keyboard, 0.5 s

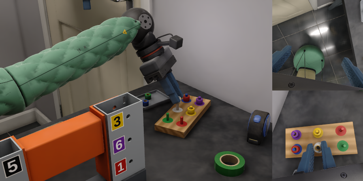R 86 447 843, 46 87 -20, -39 0 -92, 17. L -157 252 1117, 0 100 0, 8 0 -100, 110. Camera 507, -2 45 89, 100 4 0

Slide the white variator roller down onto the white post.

R> f4 x17
